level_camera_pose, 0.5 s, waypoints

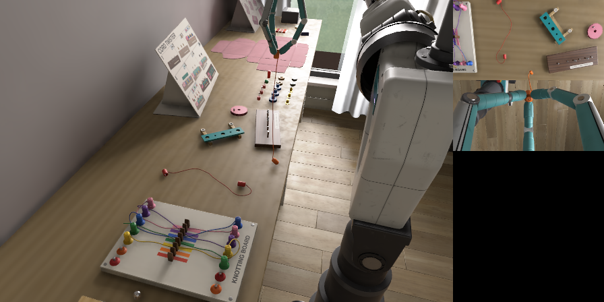R 124 285 808, 0 100 0, 72 0 69, 8, tips 0 -10 198, 9 5 198, -9 5 198. Base. Camera 645, 0 59 81, 100 -1 0
R531571452500600500572500569008t500500500i500500500m500500500 B500500500

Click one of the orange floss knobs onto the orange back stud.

R531571452500600500572500569005t500513495i482490492m518489492
